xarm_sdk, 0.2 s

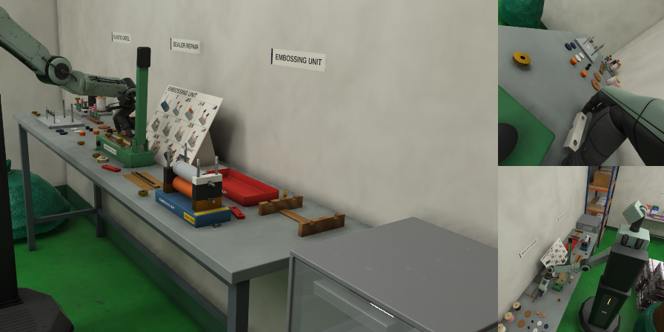R -246 645 21, 0 24 -97, -100 0 0, 65, tips 19 -1 149, 20 113 150, 8 52 89, -13 49 79. Base. Camera 1937 -215 534, -79 55 -26, 56 83 3
arm.set_servo_cartesian([-246.1, 645.3, 20.5, 179.9, 13.9, -90.0])
arm.set_gripper_position(477)
arm.move_thumb(19.3, -1.1, 148.7)
arm.move_index(19.8, 113.3, 150.4)
arm.move_middle(7.9, 52.1, 89.4)
arm.move_ring(-13.3, 48.7, 79.4)
base.move(0.0, 0.0, 0.0)

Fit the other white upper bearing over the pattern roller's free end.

arm.set_servo_cartesian([-246.2, 645.5, 20.3, 179.9, 14.0, -90.0])
arm.set_gripper_position(480)
arm.move_thumb(19.2, -0.9, 148.7)
arm.move_index(19.3, 113.7, 150.3)
arm.move_middle(7.9, 52.1, 89.5)
arm.move_ring(-13.3, 48.7, 79.5)
base.move(-0.2, 0.0, 0.0)
